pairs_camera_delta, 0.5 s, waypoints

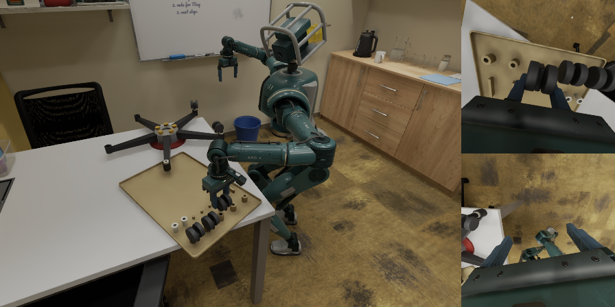R -16 -479 1607, 0 83 56, 77 -36 53, 110. L -36 166 894, 1 82 57, -72 40 -57, 43. Base. Camera 733, -1 -83 -56

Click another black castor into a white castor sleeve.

R: position x=-1 y=+1 z=+0 | L: position x=-68 y=-68 z=+45 rotation rx=-0.5 ry=+38.0 rz=+25.9 grip=-10 | base forward=+0 left=+0 turn_left=+0.0
